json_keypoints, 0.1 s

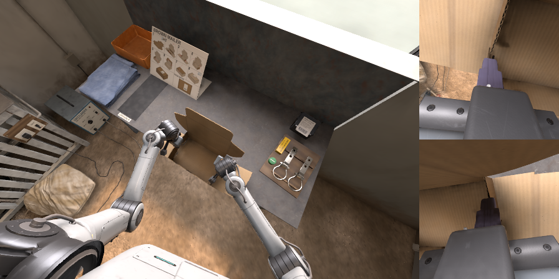R 424 12 898, 34 4 -94, -18 -98 -11, 0. L 431 296 890, 1 6 -100, -21 -98 -6, 0. Base. Camera 213 19 1730, 34 12 -93, 34 -94 0
{"right": {"points": [383.5, 6.3, 1010.6, 425.7, 21.5, 898.9, 422.1, 2.0, 896.7]}, "left": {"points": [429.5, 289.0, 1009.9, 428.7, 286.0, 889.5, 432.9, 305.5, 890.6]}, "base": [0.0, 0.0, 0.000]}

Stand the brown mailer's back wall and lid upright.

{"right": {"points": [382.2, 5.3, 1007.9, 424.2, 20.4, 896.1, 420.6, 0.5, 893.9]}, "left": {"points": [433.1, 285.6, 997.5, 431.8, 282.2, 877.2, 436.1, 301.7, 878.2]}, "base": [-0.2, 0.1, 0.000]}
